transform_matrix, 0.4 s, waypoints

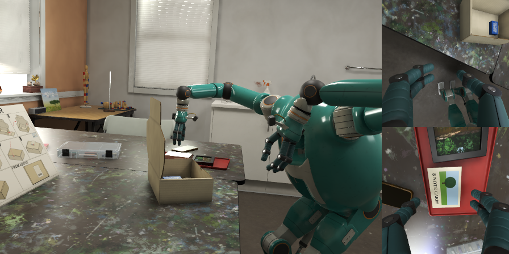R 477 -442 839, 1 0 -100, 50 86 0, 98, tips 0 -58 145, 12 57 147, -12 57 147. L 409 257 915, 33 -27 -91, -10 -96 25, 43, tips 0 31 146, 12 -30 146, -12 -29 146. Base. Camera 936 1063 1144, -32 -94 -15, -95 31 6
right matrix: -0.864 0.504 0.009 0.477 0.504 0.864 -0.004 -0.442 -0.010 0.001 -1.000 0.839; gripper: 0.098; thumb: 0.000 -0.058 0.145; index: 0.012 0.057 0.147; middle: -0.012 0.057 0.147
left matrix: 0.940 -0.100 0.325 0.409 -0.010 -0.963 -0.269 0.257 0.340 0.250 -0.907 0.915; gripper: 0.043; thumb: 0.000 0.031 0.146; index: 0.012 -0.030 0.146; middle: -0.012 -0.029 0.146
base: 0.000 0.000 0.000

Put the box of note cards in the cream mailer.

right matrix: -0.866 0.500 0.005 0.479 0.500 0.866 -0.009 -0.440 -0.009 -0.005 -1.000 0.777; gripper: 0.099; thumb: 0.000 -0.059 0.145; index: 0.012 0.058 0.147
left matrix: 0.940 -0.100 0.325 0.410 -0.009 -0.963 -0.269 0.258 0.340 0.250 -0.907 0.915; thumb: 0.000 0.031 0.145; index: 0.012 -0.029 0.146
